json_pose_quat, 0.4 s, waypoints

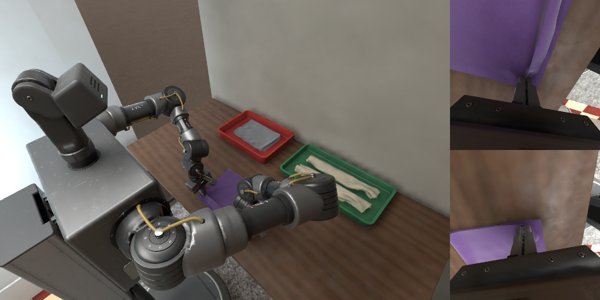R 396 -173 842, 9 0 -100, -99 -6 -9, 2. L 380 119 844, 9 0 -100, -99 -6 -9, 2. Base. Camera 54 -508 1755, 45 58 -68, 73 -67 -9
{"right": {"position": [0.396, -0.173, 0.842], "rotation": [0.031, -0.727, 0.685, -0.032], "gripper": 0.002}, "left": {"position": [0.380, 0.119, 0.844], "rotation": [0.031, -0.726, 0.687, -0.035], "gripper": 0.002}, "base": [0.000, 0.000, 0.000]}

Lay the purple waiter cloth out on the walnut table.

{"right": {"position": [0.397, -0.173, 0.839], "rotation": [0.031, -0.727, 0.685, -0.033], "gripper": 0.000}, "left": {"position": [0.381, 0.121, 0.840], "rotation": [0.028, -0.726, 0.687, -0.031], "gripper": 0.001}, "base": [0.000, 0.000, 0.001]}
